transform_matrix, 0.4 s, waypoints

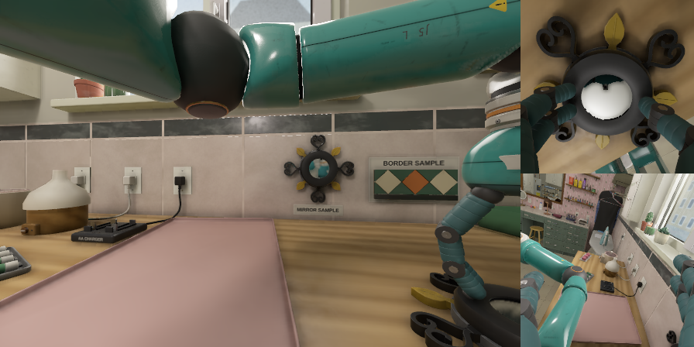R 425 -203 1334, 5 100 -7, 95 -2 33, 126, tips 0 -75 146, 12 74 147, -12 74 147. L 368 -213 896, 1 -2 -100, -66 -75 1, 62, tips 0 41 145, 12 -39 146, -12 -39 146. Base. Head 6 0. Camera 186 11 1001, 99 11 0, 11 -99 0
right matrix: -0.322 0.945 0.048 0.425 0.083 -0.022 0.996 -0.203 0.943 0.325 -0.071 1.334; gripper: 0.126; thumb: 0.000 -0.075 0.146; index: 0.012 0.074 0.147; middle: -0.012 0.074 0.147
left matrix: 0.752 -0.659 0.006 0.368 -0.659 -0.752 -0.015 -0.213 0.015 0.007 -1.000 0.896; gripper: 0.062; thumb: 0.000 0.041 0.145; index: 0.012 -0.039 0.146; middle: -0.012 -0.039 0.146
base: 0.000 0.000 0.000
head: 0.111 -0.001

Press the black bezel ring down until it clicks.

right matrix: -0.322 0.946 0.047 0.427 0.082 -0.022 0.996 -0.204 0.943 0.324 -0.071 1.333
left matrix: 0.752 -0.659 -0.002 0.369 -0.659 -0.752 -0.016 -0.213 0.009 0.014 -1.000 0.878; thumb: 0.000 0.040 0.146; index: 0.012 -0.040 0.148; middle: -0.012 -0.040 0.148
